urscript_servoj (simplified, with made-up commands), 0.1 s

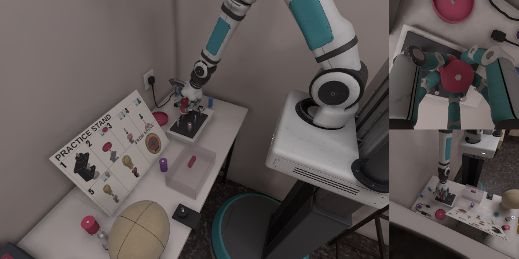R joints 11 36 121 0 -3 108, 587 -102 155, 41 -8 -91, -46 -88 -13, 37, tips 0 -25 146, 27 -8 146, 15 22 146, -16 23 147, -26 -9 146. Torso joints 836. Base. Camera 204 607 772, 30 -65 -70, -90 -44 3
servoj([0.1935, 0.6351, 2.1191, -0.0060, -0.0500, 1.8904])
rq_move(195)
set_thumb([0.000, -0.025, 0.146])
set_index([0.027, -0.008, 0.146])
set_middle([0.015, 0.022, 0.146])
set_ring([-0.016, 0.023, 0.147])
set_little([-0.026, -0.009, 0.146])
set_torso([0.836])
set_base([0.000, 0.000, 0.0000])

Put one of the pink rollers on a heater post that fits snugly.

servoj([0.1926, 0.6494, 2.1157, 0.0039, -0.0626, 1.8812])
rq_move(218)
set_thumb([0.000, -0.016, 0.142])
set_index([0.013, -0.003, 0.140])
set_middle([0.007, 0.009, 0.140])
set_ring([-0.008, 0.009, 0.139])
set_little([-0.011, -0.002, 0.139])
